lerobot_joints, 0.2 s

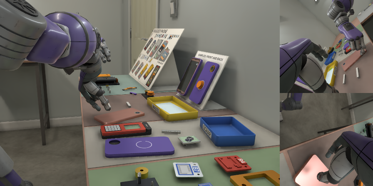R joints 55 52 -69 125 52 -58 -58, 361 -97 35, 50 -8 -86, -36 89 -29, 25, tips 15 19 124, 15 76 125, 6 42 71, -10 40 65. L joints 24 57 -25 120 103 -36 -68, 395 107 137, 33 -45 -83, -16 84 -52, 83, tips 15 2 124, 24 -95 125, 6 -95 125, -10 -40 66. Torso joints 482. Base. Camera 262 -834 268, 28 93 -25, 96 -28 1
{"right_j1.pos": 55.5, "right_j2.pos": 52.3, "right_j3.pos": -68.9, "right_j4.pos": 124.7, "right_j5.pos": 52.4, "right_j6.pos": -57.6, "right_j7.pos": -57.6, "right_grip.pos": 26, "right_thumb_x.pos": 15.5, "right_thumb_y.pos": 19.2, "right_thumb_z.pos": 124.4, "right_index_x.pos": 14.8, "right_index_y.pos": 76.4, "right_index_z.pos": 124.5, "right_middle_x.pos": 6.3, "right_middle_y.pos": 42.1, "right_middle_z.pos": 71.1, "right_ring_x.pos": -9.9, "right_ring_y.pos": 40.1, "right_ring_z.pos": 64.7, "left_j1.pos": 24.2, "left_j2.pos": 57.0, "left_j3.pos": -24.8, "left_j4.pos": 120.0, "left_j5.pos": 103.4, "left_j6.pos": -36.5, "left_j7.pos": -68.4, "left_grip.pos": 86, "left_thumb_x.pos": 14.8, "left_thumb_y.pos": 2.2, "left_thumb_z.pos": 124.2, "left_index_x.pos": 23.9, "left_index_y.pos": -95.4, "left_index_z.pos": 125.4, "left_middle_x.pos": 6.3, "left_middle_y.pos": -95.3, "left_middle_z.pos": 125.3, "left_ring_x.pos": -10.0, "left_ring_y.pos": -40.5, "left_ring_z.pos": 66.0, "t1.pos": 482.5, "forward.pos": 0.0, "left.pos": 0.0, "turn_left.pos": 0.0}

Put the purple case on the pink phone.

{"right_j1.pos": 56.7, "right_j2.pos": 52.8, "right_j3.pos": -68.1, "right_j4.pos": 126.4, "right_j5.pos": 53.8, "right_j6.pos": -59.3, "right_j7.pos": -56.9, "right_grip.pos": 48, "right_thumb_x.pos": 14.9, "right_thumb_y.pos": 3.0, "right_thumb_z.pos": 124.4, "right_index_x.pos": 14.8, "right_index_y.pos": 90.6, "right_index_z.pos": 125.6, "right_middle_x.pos": 6.3, "right_middle_y.pos": 43.2, "right_middle_z.pos": 74.2, "right_ring_x.pos": -9.9, "right_ring_y.pos": 40.2, "right_ring_z.pos": 65.1, "left_j1.pos": 24.2, "left_j2.pos": 57.0, "left_j3.pos": -24.9, "left_j4.pos": 120.0, "left_j5.pos": 103.4, "left_j6.pos": -36.5, "left_j7.pos": -68.3, "left_grip.pos": 86, "left_thumb_x.pos": 14.6, "left_thumb_y.pos": 2.6, "left_thumb_z.pos": 124.4, "left_index_x.pos": 23.8, "left_index_y.pos": -95.6, "left_index_z.pos": 125.4, "left_middle_x.pos": 6.3, "left_middle_y.pos": -95.5, "left_middle_z.pos": 125.3, "left_ring_x.pos": -10.0, "left_ring_y.pos": -40.5, "left_ring_z.pos": 66.1, "t1.pos": 482.5, "forward.pos": 0.0, "left.pos": 0.1, "turn_left.pos": 0.0}
